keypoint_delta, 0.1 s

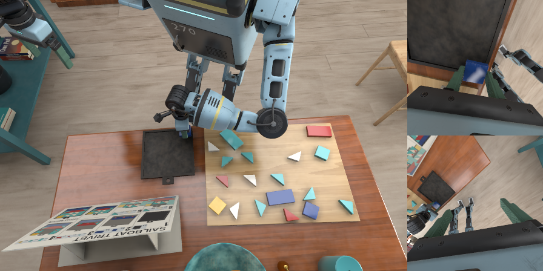R -451 510 516, 0 100 0, -91 0 41, 110. L -98 862 466, 1 100 -1, -8 1 100, 47. Camera 918, -2 89 45, 100 2 0

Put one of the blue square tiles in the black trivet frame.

R500500500 L501503500499500495499501505
